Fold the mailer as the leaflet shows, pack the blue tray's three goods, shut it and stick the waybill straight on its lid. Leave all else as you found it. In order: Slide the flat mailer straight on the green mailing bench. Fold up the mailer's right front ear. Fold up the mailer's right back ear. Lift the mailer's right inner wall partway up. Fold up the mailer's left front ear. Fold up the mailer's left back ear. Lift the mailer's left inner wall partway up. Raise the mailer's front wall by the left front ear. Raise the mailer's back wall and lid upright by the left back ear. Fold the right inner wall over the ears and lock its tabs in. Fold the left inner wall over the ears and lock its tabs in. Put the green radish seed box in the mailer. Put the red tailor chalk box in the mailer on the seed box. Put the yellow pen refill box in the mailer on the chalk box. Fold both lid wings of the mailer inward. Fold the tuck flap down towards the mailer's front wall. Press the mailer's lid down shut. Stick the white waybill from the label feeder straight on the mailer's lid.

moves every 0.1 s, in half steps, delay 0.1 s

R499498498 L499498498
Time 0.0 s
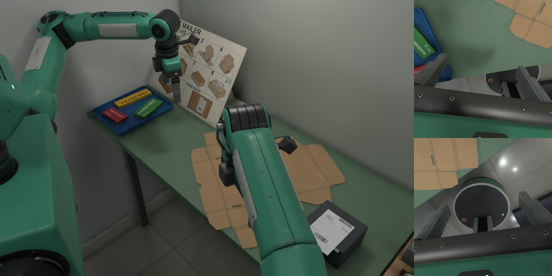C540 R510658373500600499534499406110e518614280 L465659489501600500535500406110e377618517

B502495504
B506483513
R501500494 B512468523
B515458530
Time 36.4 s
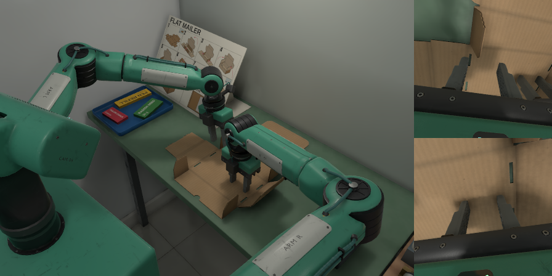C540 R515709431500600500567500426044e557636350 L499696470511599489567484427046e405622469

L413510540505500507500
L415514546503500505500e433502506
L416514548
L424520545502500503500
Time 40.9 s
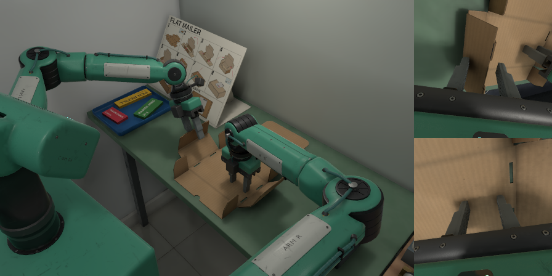C540 R515709431500600500567500426044e557636350 L484688468527592470562460432043e378625471

L542472452
L541482454e542484497
L539488455e539486496
L534496461e535494497
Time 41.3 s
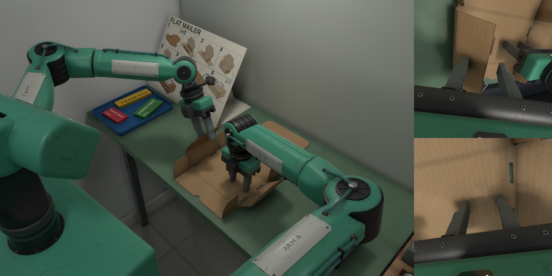C540 R515709431500600500567500426044e557636350 L492682458527592471562460432047e386621471

L526502471e530498498
L507498493502500503500
L488490514507500507500
L475482527510500510500
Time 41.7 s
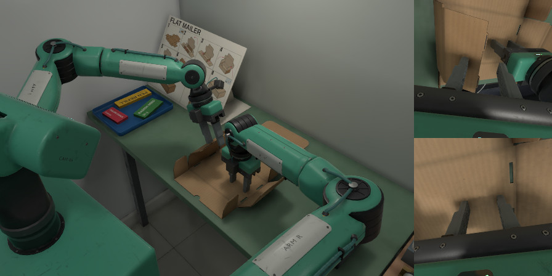C540 R515709431500600500567500426044e557635350 L497681452526592471562461432046e391619470

L472476533513500511500
L470470534515500514500
R500522497 L473464531516500516500
R500514497 L479468525514502512500
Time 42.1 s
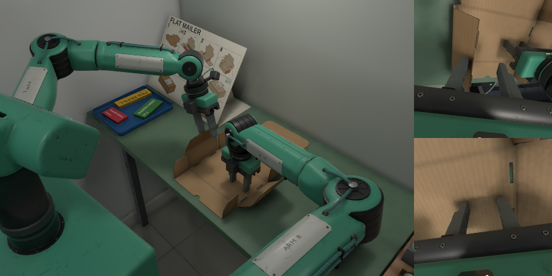C540 R515709431500600500567500426044e557636350 L491676459519596480565472429046e389615469

R500504497 L484476519511502509500e504474492
R500494497 L491486509506500505500
R500486497
R500486497
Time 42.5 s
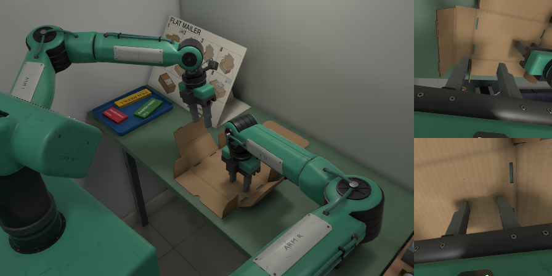C540 R515709431500600500567500426044e557635349 L488671463512598487566483427046e389609468

L498498497
hold
R499498498
hold
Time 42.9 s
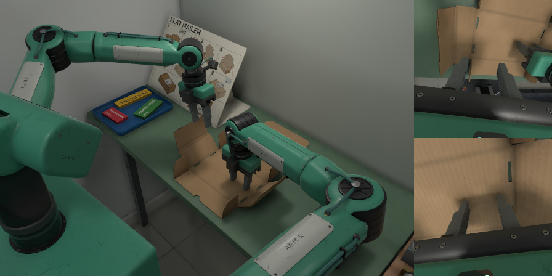C540 R515707431500600500567500426044e558634349 L488671463512599487566483427046e389609468

hold
R499498496 L499498496
hold
L499498496
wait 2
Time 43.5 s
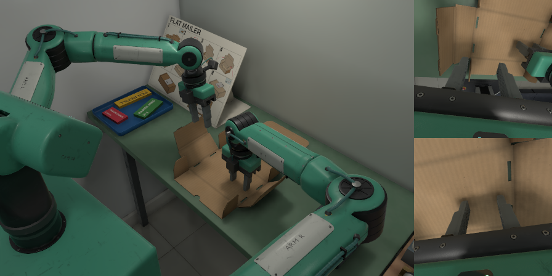C540 R515707431500600500567500426044e558634349 L488671463512598487566483427046e389609468

R494498502500500500540 L493502493506518501540
R489498508500500500540 L486508488511538502540
R485498510500500500540 L481512484516552501540
R487498509500500500535 L477514482520564500540e500500500
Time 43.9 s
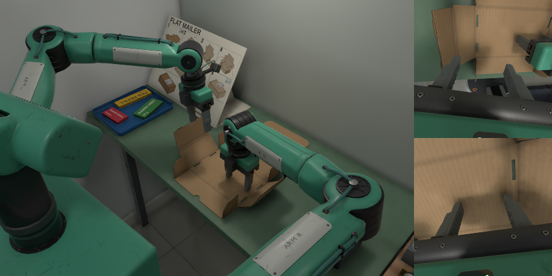C540 R513707432500600500567500426076e557634350 L486672461509599491552487416080e389609468

R490504507 L474516481520570500500e497498500
R492510506 L476518480518570502500e496502501
R497516502 L476522480518568502500e492510503
R500518500 L475524479516570501500e488512504
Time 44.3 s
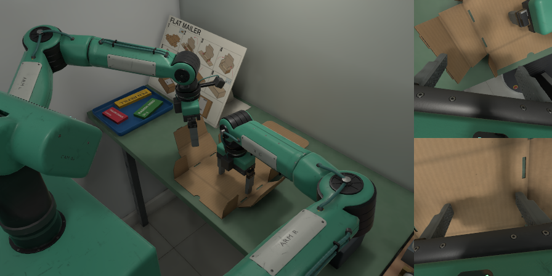C540 R511708434500600500567500426100e555635352 L481676458505600502504501400110e387609468

R500522497 L474526477513570501500e484514504
R502528499 L475530479510570500500e482518506
R502530499 L476538480510572500500e480526507
L478546484509566499500e482526506
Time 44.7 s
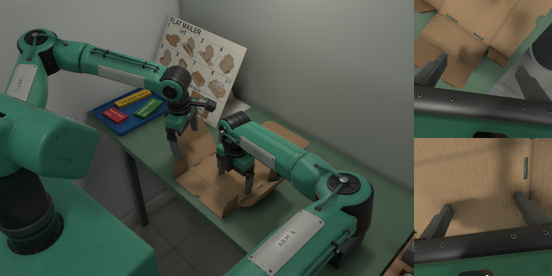C540 R511709434501600500567499426101e554636353 L475682453508599508452511413110e383612469

L486554488506550501500
L494556495503530500500
L499552498
L503540500500502500500
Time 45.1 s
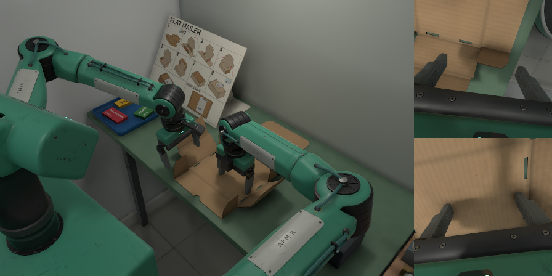C540 R511709434500600500567499426101e554636353 L472694451510599509427514433110e380618470

L509522506
L514504512
L517492513
L517486513
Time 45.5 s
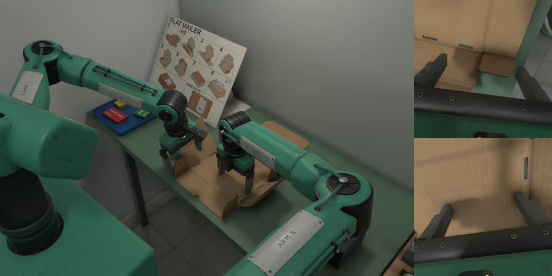C540 R511709434500600499567499426101e554636353 L474698453510599509427514433110e382621471

L517482513
L519480516e510486497
L525478521502500499500
L530478525
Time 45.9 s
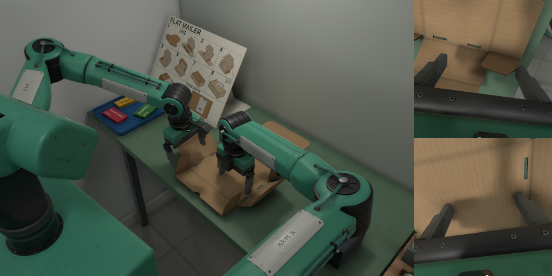C540 R511709434500600500567499426100e554636353 L477694455510599509427513433110e384619470

L535484532
L537490535
L539498534
L536506533
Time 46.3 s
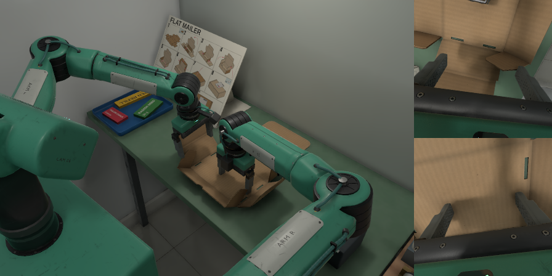C540 R511709434501600500567499425100e554636353 L483689461509599508427512433110e389618470

L533514528
L529520526e522508499
L524524523e519506499
L517526517
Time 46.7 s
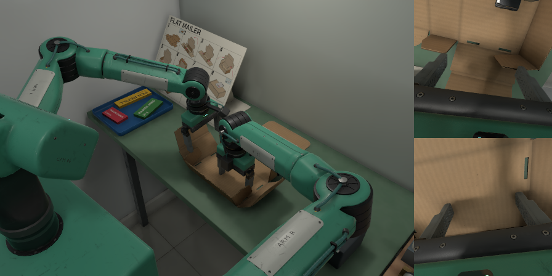C540 R511709434501600500567499425100e554636353 L490690466509599508427512433109e394618470

L510524510
L503518505503500498500
L501498502498500501500
L507482507493500507500
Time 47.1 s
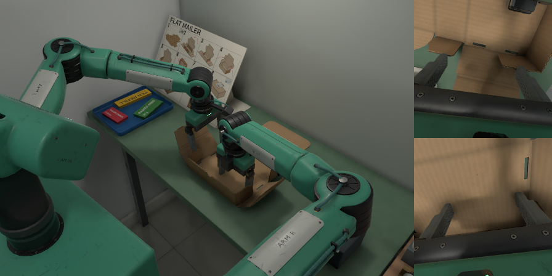C540 R511709434500600500567499425100e554636353 L491690468508599507426511433110e397619470

L532476531487500517500
L553488546482500523500
L552518542481500521500
L536542526486500515500e576532482
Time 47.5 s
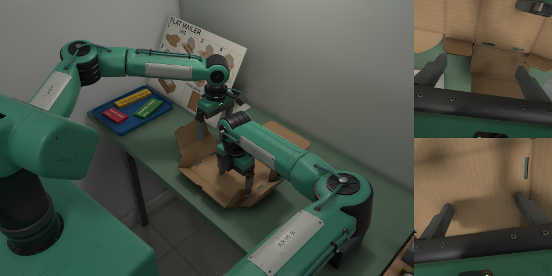C540 R511709434500600500567499425100e554636353 L499687475495600496426493433110e408620468

L514548512491500509500
L501540502496500505500
L497526500
hold
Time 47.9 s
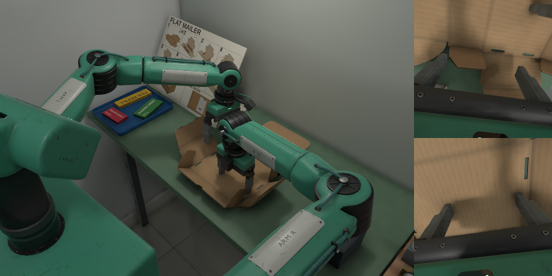C540 R511709434500600500567499425100e554636353 L501697477488599489427484433110e418626465

hold
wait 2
L501500502
L502500503
hold
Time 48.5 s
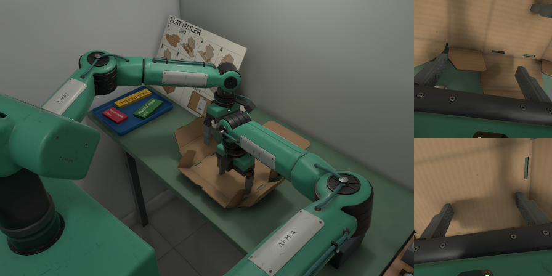C540 R511709434500600500567499425100e554636353 L501697478488599490427484433110e419627466

hold
hold
L500480500
L500460500
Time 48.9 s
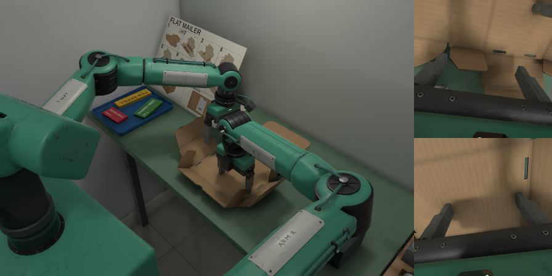C540 R511709434500600500567499425100e554636353 L501697478488599490427484433110e419627465

L494442495500500497500e487468499
L484442484504502495500
L460456465512502489500
L439476445517500483500
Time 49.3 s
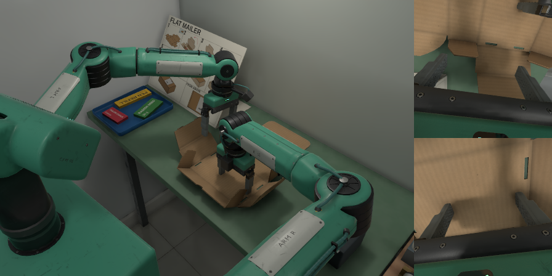C540 R511709434500600500567499425100e554636353 L499685475491599492426488434110e415621466

L425488436518500480500e390474518
L426494435516502478500e397478510
L436508442514502482500
L451522456512500486500
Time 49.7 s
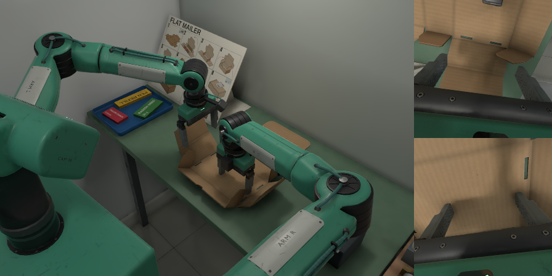C540 R511709434500600500567499425100e554636353 L484683462506600506425509434110e393615469

L475534476507500493500
L494536492
L511526509498500501500
L523514518
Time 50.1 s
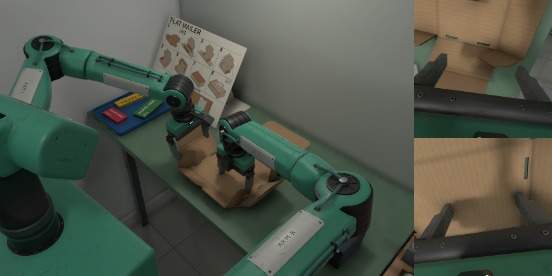C540 R511709434500600500567499425100e554636353 L479690458511599510426515435110e385617470

L530506525498500501500
L534504527e533500498
L535510529
L535514529
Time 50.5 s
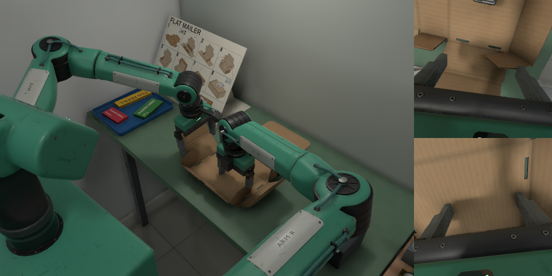C540 R511709434501600500567499425100e554636353 L485689463510599509426513435110e390618470

L530518525
L526520523
L521520519
L518520514
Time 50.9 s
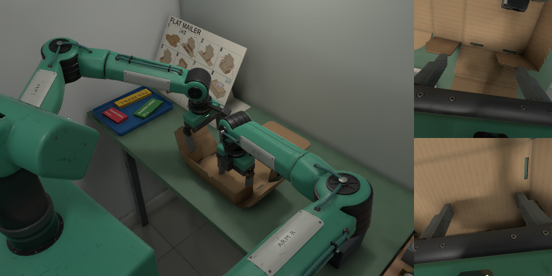C540 R511709434501600500567499425100e554636353 L491691468509599508425512435110e395619470

L510518507
L505510504502500499500
L505492504498500501500
L511474509493500507500
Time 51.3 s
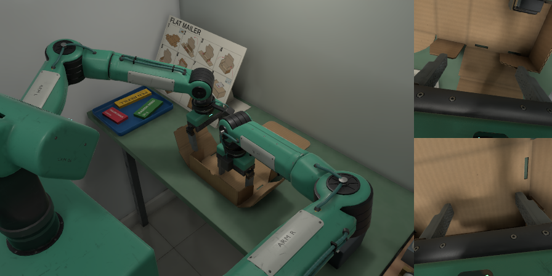C540 R511709434501600500567499425100e554636353 L493692469508599507425511434110e398620470

L533472528487500517500e559492487
L553488543480500524500e600506478
L552518539481500521500
L536542526484500516500
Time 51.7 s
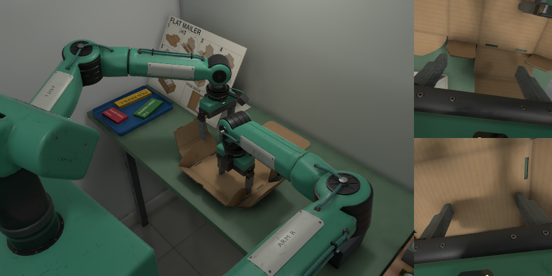C540 R511709434500600500567499425100e554636353 L500688476495600495425493434110e410620467

L514550512493500510500
L502544503496500505500
L497526500
L500508500
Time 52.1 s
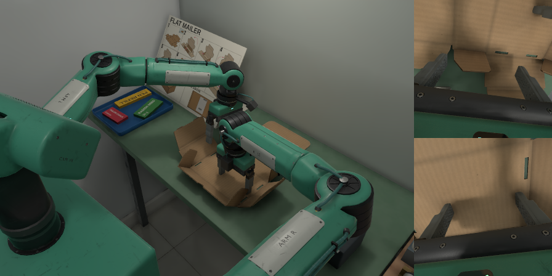C540 R511709434500600500567499425100e554636353 L503697478488599489426484435110e421627465

hold
hold
L493500493
L486498488
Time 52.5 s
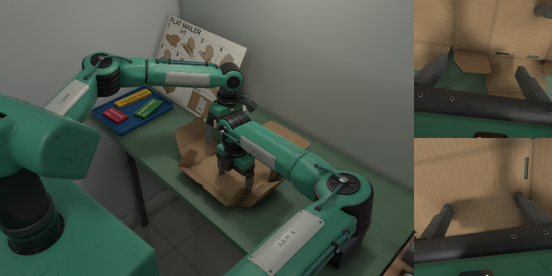C540 R511709434500600500567499425100e554636353 L503697478488599489426484435110e421628465

L483492487
L485486486
L484482484e487482502
L479480481
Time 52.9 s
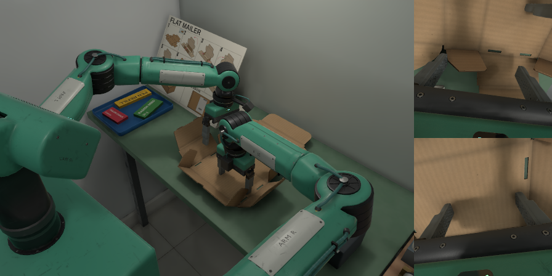C540 R511709434500600500567500426100e554636353 L500695476489599490426485435110e417626466

L471480474500500503500
L466484470
L462490468
L461498466
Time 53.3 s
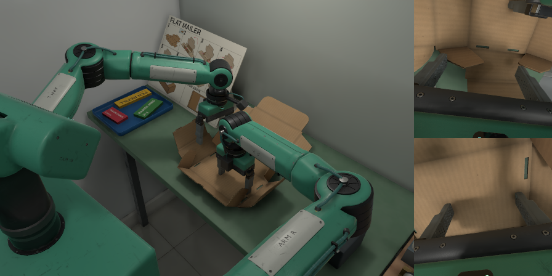C540 R511709434500600500567499426100e554636353 L495690471490599491426487434110e411622467

L461506466
L462514468e475502506
L469520473e481502504
L474524477496500505500e488506504
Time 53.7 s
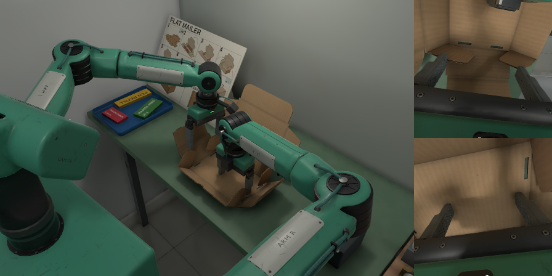C540 R511709434500600500567499426100e554636353 L488689465491599492426488434110e403620469

L480530482501500502500e488508504
L487532489503500498500
R500530497 L500526500504500495500
L511520512504500495500
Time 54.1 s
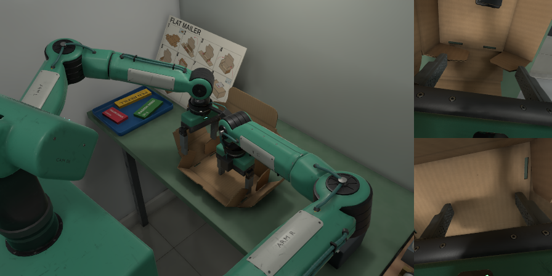C540 R511709434501600500567499426100e554636354 L485691462495600495425493434110e398620470

L519520516505500494500
L519522516505500494500
L513524511505500497500
hold
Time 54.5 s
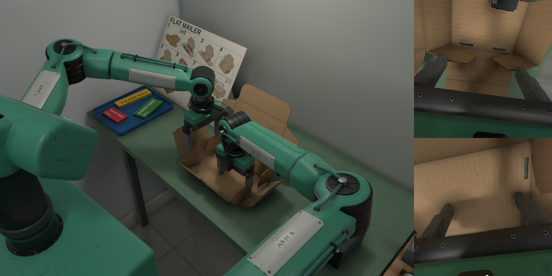C540 R511709434501600500567499426100e554636354 L488691465499600499425499434110e398620470

hold
hold
L494524495
L491524491
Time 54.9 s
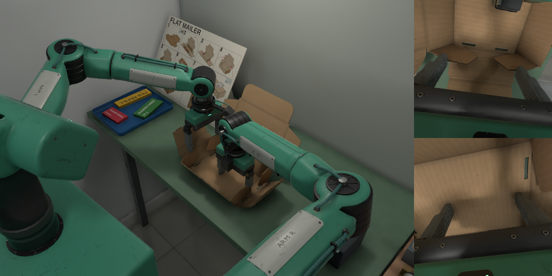C540 R511709434501600500567499426100e554636354 L489691465499600500425499434109e399620469

hold
hold
hold
R502530496501502502460 L499528498502500496460
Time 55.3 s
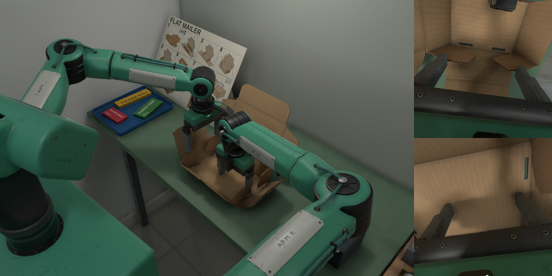C540 R511709434501600500567499426100e554636353 L488691464498600499425498434110e399620470

R502530496501502502460 L500534497504500495460
R500532497501500502460 L500538497504498495460
R497532500501500502460 L500538497504498495460
R497530500501500502472 L500536497505498494500
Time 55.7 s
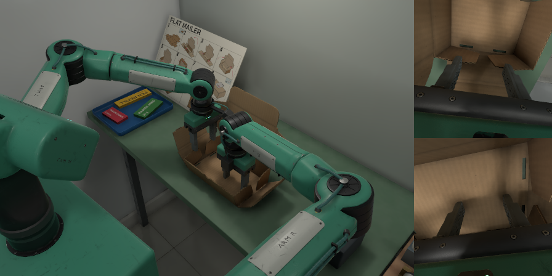C540 R512709434500600500567499426053e554636353 L488692464500600500425500434055e398621470

R497528500 L500532497
R497510500
R496488501
R496452501 L498530497500498500500
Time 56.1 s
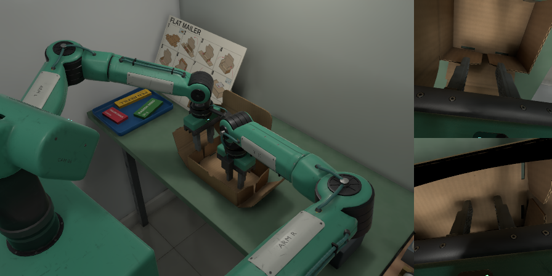C540 R511709434500600499567499426034e554636353 L489693464503600502426504433042e397621470

R500420497
R512412486505500497500 L496530498500500503500
R524418475507500493500e519444464
R540432459509500489500
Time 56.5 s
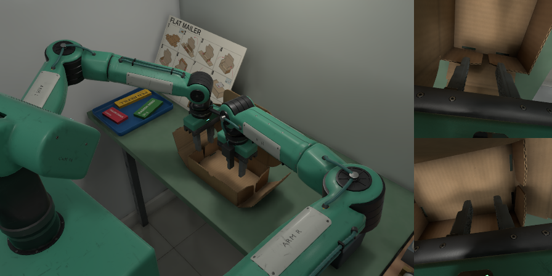C540 R513693432502600502567500426034e556629350 L489693464504600503426505433042e397621470

R552442446512500486500
R561452437516500484500
R562458439516500481500
R563466437520502476500
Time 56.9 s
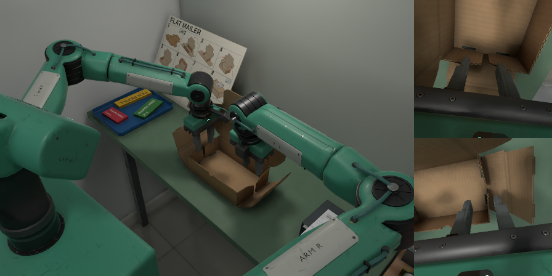C540 R524680421513598513567501426034e564619336 L489693464503600503426505433042e397621470

R568476437527502469500
R571492434534500461500
R567504439537500459500
R555506453532500465500
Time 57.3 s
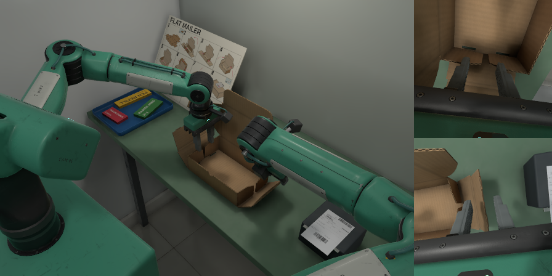C540 R539676407537587533567500426034e571615315 L489693464503600503426505433042e397621470

R537506469521500475500e511508453
R518504484511500485500
hold
hold
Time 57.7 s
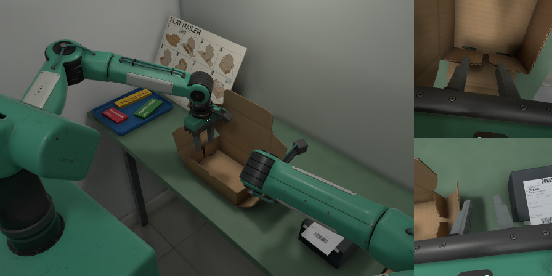C540 R546677401550574545567500426034e574616303 L489693464503600504426505433042e397621470

hold
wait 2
R501502504
hold
hold
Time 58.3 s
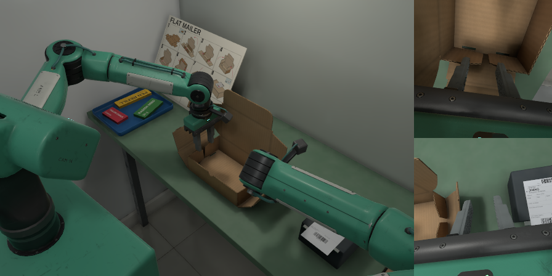C540 R546677401550574545567500426034e574617304 L489693464503600504426505433042e397621470

hold
R498520504
R497538507
R494550509502500503500
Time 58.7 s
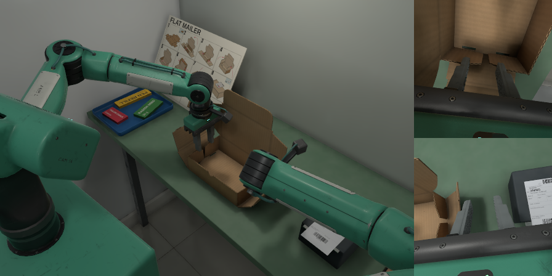C540 R546679402550574545567500426034e574617304 L489693464503600504426505433042e397621470

R489548515506500505500
R480536524511498509500
R472520533515498514500
R467504536516500516500
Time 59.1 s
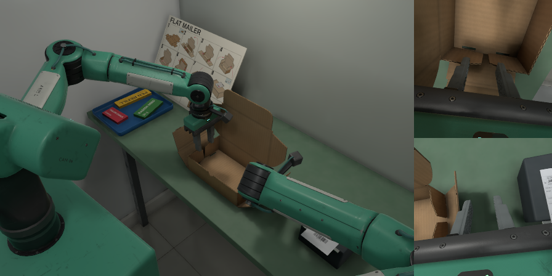C540 R544688405547574549567506426034e575624308 L489693464503600503426505433042e397621470

R463496541515500514500
R463490544521500519500
R464490543529500526500e505528497
R468496541533500528500e506538491
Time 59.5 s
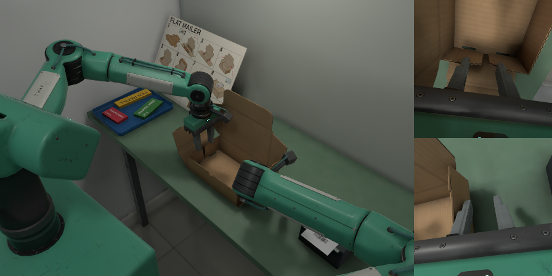C540 R536688413538572558565524428034e574629312 L489693464504600503426505433042e397621470

R469502539531500527500e505542494
R475508540524498523500e499546506
R481516538514498512500e497536517
R489524533499500498500 Le507510500
